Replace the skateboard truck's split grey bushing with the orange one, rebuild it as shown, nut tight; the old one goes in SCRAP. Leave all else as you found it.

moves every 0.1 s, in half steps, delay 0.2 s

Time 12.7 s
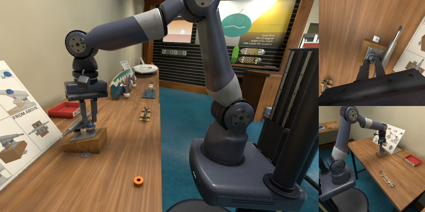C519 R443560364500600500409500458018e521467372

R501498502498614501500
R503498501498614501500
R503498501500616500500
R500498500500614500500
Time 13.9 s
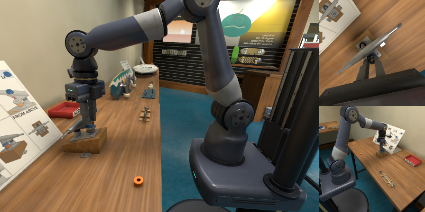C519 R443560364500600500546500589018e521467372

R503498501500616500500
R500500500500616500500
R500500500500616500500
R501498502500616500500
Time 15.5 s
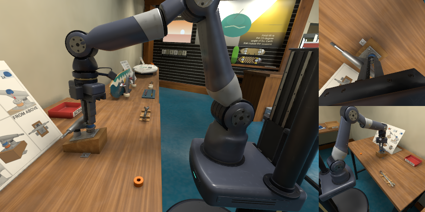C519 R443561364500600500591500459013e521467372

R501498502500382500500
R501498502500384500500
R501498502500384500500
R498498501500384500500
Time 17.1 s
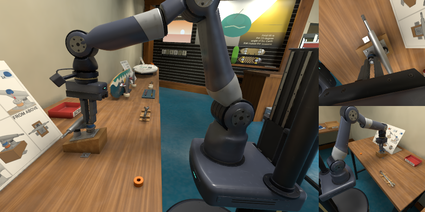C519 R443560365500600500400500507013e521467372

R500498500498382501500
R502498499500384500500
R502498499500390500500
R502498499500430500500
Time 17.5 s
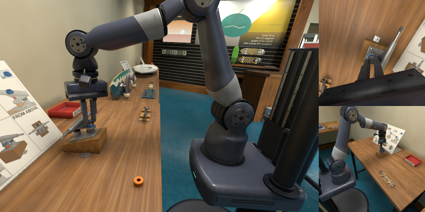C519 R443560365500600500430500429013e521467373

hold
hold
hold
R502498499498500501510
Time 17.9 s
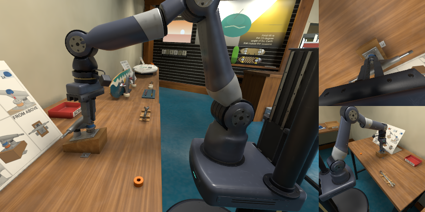C519 R443560365500600500475500403013e521467372

R502498499498500501505
hold
hold
R501500502500526500500
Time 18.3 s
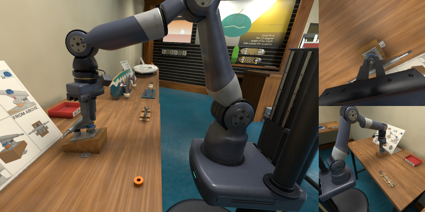C519 R443560364500600500476500403018e521467372

R501500502500572500500
R501498502500604500500
R503498501500614500500
R503498501500616500500
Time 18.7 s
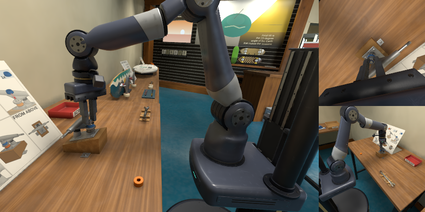C519 R443560364500600500436500423018e521467372

R503498501500618500500
R501498502500616500500
R501500502500616500500
R501500502500614500500
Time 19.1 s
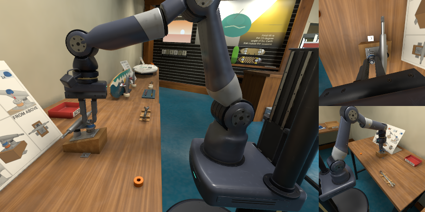C519 R443560364500600500401500490018e521467372

R503500501500616500500
R503498501500616500500
R502498499500616500500
R500498500498614501500
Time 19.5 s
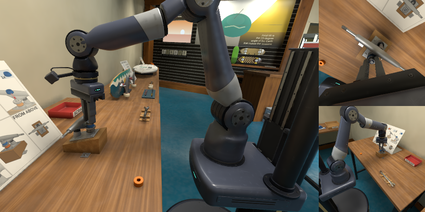C519 R443560364500600500427500568018e521467372

R501500502498616501500
R501500502500616500500
R503498501500614500500
R503498501500616500500
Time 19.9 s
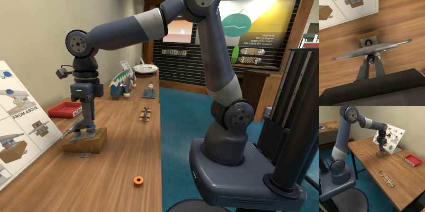C519 R443560364500600500505500600018e521467372

R501498502500616500500
R501500502498614501500
R503500501498616501500
R503498501500616500500
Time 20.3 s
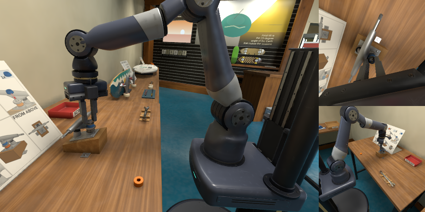C519 R443560364500600500579500562018e521467372

R500498500500616500500
R500498500500614500500
R501500502500616500500
R503500501500592500500
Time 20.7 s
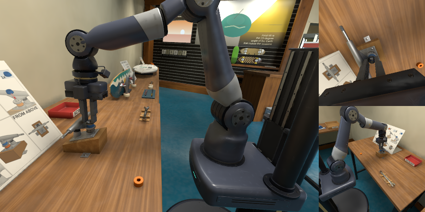C519 R443560364500600500598500480018e521467372

R503500501500552500500
R501498502500520500482
R501498502
hold
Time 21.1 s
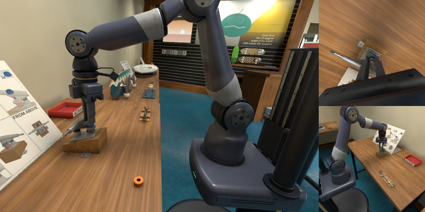C519 R443560364500600500572500431018e521467372

R501498502501500502500
R501498502501474502500
R501498502500428500500
R501498502500394500500
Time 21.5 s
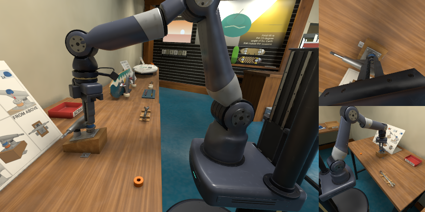C519 R443560364500600500577500436013e521467372

R501498502500386500500
R501498502500382500500
R501498502500384500500
R501498502500384500500
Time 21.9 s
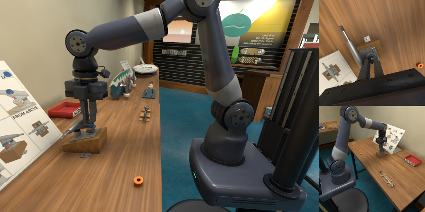C519 R443560364500600500600500501013e521467372

R501498502500382500500
R500498500500382500500
R498498501500382500500
R498498501500384500500
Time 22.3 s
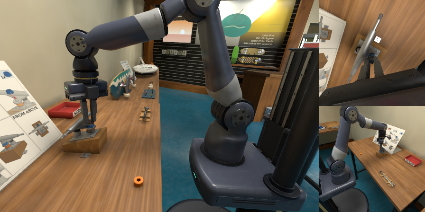C519 R444560364500600500563500578013e521467372

R498498501498384501500
R498498501498384501500
R498498501501384502500
R500498500501382502500
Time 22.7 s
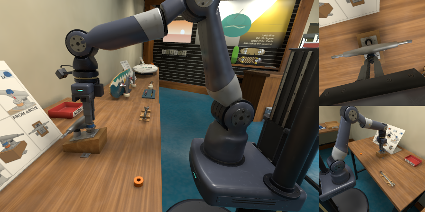C519 R444560365501600500471500596013e521467373

R500498500498384501500
R499498498498384501500
R499498498500382500500
R499498498500382500500
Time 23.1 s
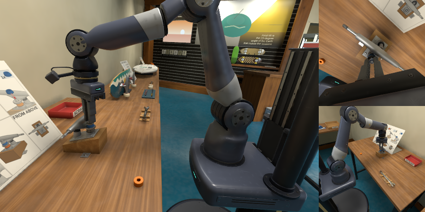C519 R443560365500600500408500539013e521467373

R499498498498384501500
R500498500498384501500
R502498499498384501500
R502498499498384501500
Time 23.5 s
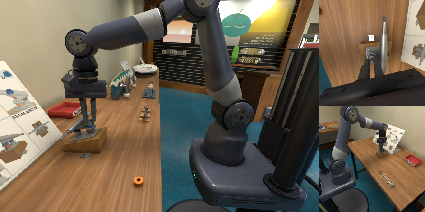C519 R443560365501600500407501464013e521467373

R502498499500382500500
R502498499500408500500
R502498499498454501500
hold
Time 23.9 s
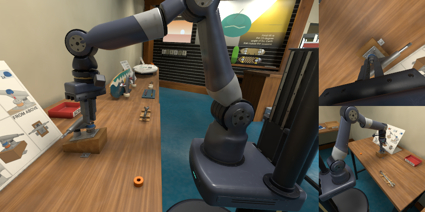C519 R443560365500600500471501404013e521467372

hold
hold
R502500499500500500510
R502500499500500500505
hold
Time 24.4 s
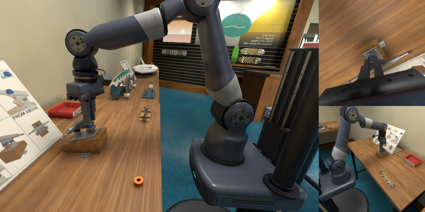C519 R443560365500600500476500403013e521467373

hold
R501498502500526500500
R501498502500572500500
R503498501500604500500
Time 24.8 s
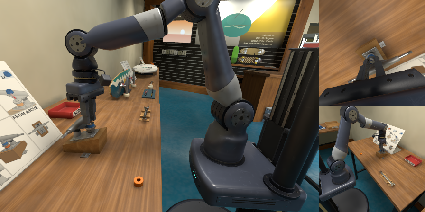C519 R443560364500600500476500403018e521467372

R503498501500616500500
R503498501500614500500
R501500502500616500500
R501500502500614500500
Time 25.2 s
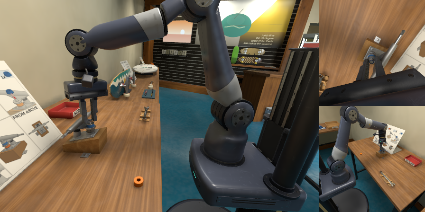C519 R443560364500600500421500439018e521467372

R501498502500616500500
R503498501500616500500
R503498501500616500500
R500500500500616500500
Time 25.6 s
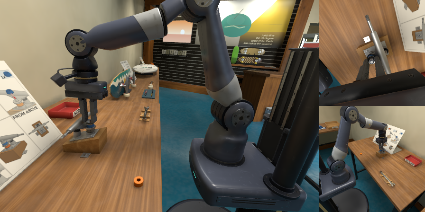C519 R443560364500600500405500531018e521467373

R500500500500616500500
R503498501500614500500
R503498501500614500500
R501498502500616500500
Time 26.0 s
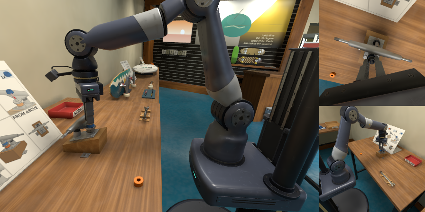C519 R443560364500600500462500593018e521467372

R501500502500616500500
R503500501500614500500
R503498501500616500500
R501498502501616502500
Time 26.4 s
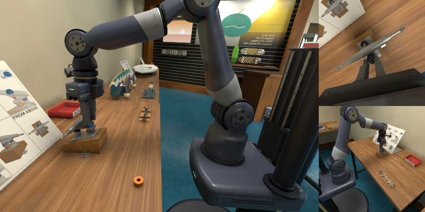C519 R443560364500600500546500589018e521467372

R501498502501616502500
R502500499498616501500
R503500501498616501500
R501498502500616500500
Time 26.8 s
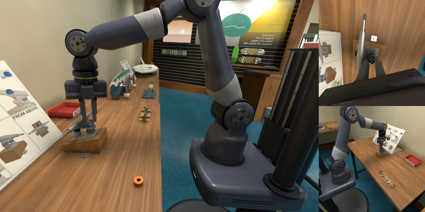C519 R443560364500600500597500523018e521467372

R501498502500614500500
R502498499500594500500
R503498501500552500500
R501498502500520500482
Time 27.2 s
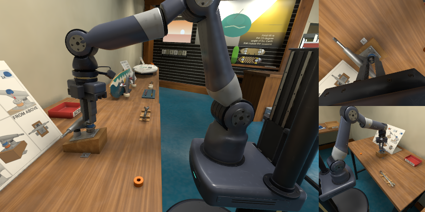C519 R443560364500600500586500450018e521467372

R501500502
hold
hold
R501500502500474500500
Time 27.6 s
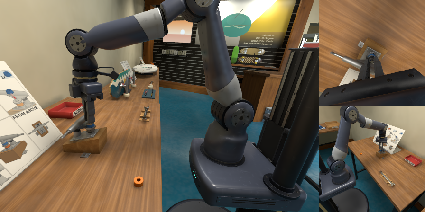C519 R443560364500600500572500430014e521467372

R501500502500428500500
R501500502500396500500
R501500502500384500500
R501500502500384500500
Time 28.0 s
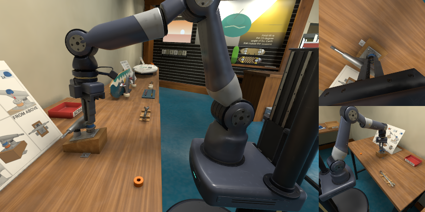C519 R443560364500600500591500459013e521467372

R501500502500382500500
R501500502500384500500
R500500500500384500500
R500500500500384500500
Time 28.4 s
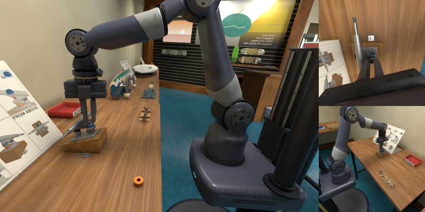C519 R443560364500600500594500534013e521467372

R500500500500382500500
R500500500500382500500
R500500500498384501500
R500500500498384501500
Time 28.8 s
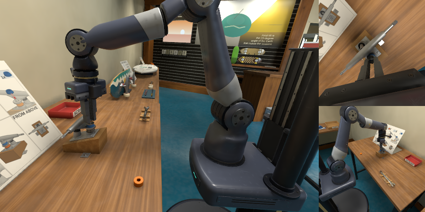C519 R444560364500600500524500597013e521467372

R500500500500382500500
R500500500500382500500
R500500500500382500500
R500500500500384500500
